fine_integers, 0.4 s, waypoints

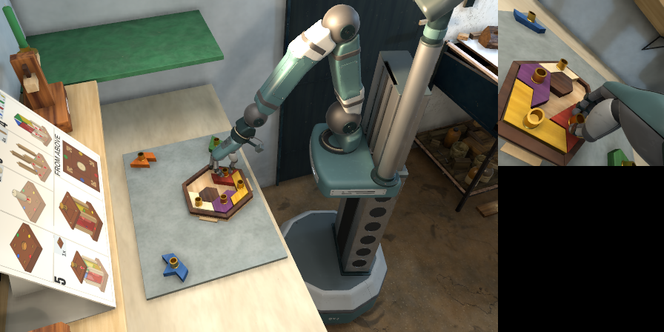R 456 105 63, -2 1 -100, 98 20 -2, 15, tips 15 31 124, 24 61 126, 6 62 125. Base. Camera 377 1042 1058, 0 -69 -72, -100 1 -1
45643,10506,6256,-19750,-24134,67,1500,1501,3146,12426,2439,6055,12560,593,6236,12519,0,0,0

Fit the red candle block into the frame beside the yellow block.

45534,10432,5920,-19782,-24046,-16,67,1493,3488,12329,2387,5893,12557,593,6028,12466,12,0,0
